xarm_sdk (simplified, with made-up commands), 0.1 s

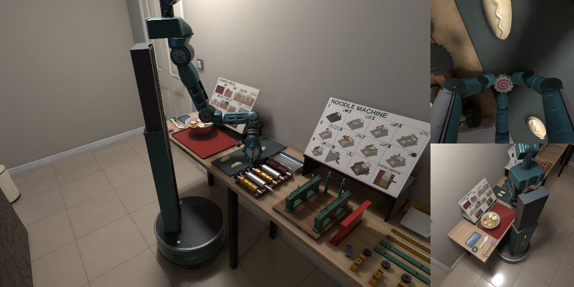R 417 -173 27, 0 -1 -100, 28 96 0, 29, tips 0 -21 152, 21 12 152, -20 11 152. Base. Camera 97 -1342 836, 8 86 -50, 99 -12 -5
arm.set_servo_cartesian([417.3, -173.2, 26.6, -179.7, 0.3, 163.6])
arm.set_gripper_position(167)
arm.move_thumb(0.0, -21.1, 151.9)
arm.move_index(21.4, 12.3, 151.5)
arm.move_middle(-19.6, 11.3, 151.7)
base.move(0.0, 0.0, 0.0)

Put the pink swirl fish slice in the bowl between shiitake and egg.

arm.set_servo_cartesian([416.7, -172.8, 25.1, -179.8, 0.2, 163.6])
arm.set_gripper_position(82)
arm.move_thumb(0.0, -17.4, 151.5)
arm.move_index(17.7, 10.5, 151.1)
arm.move_middle(-16.2, 9.7, 150.4)
base.move(0.1, 0.0, 0.0)
